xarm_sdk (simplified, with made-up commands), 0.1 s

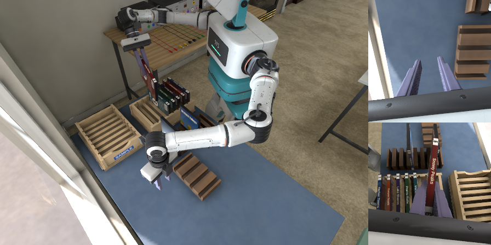R 477 -57 1077, -11 60 -80, 98 18 0, 14. L 537 440 928, 0 0 -100, -85 -52 0, 38. Base. Camera 565 794 1693, -20 -61 -77, -95 32 -1
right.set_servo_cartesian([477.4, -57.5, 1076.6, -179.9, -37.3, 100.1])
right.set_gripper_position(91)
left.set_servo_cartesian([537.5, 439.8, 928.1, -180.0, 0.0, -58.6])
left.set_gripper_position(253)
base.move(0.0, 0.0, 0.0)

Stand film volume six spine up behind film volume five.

right.set_servo_cartesian([476.1, -56.4, 1032.2, -179.7, -40.8, 107.5])
right.set_gripper_position(65)
left.set_servo_cartesian([537.6, 439.8, 928.0, -180.0, 0.0, -58.6])
base.move(0.1, 0.0, 0.0)
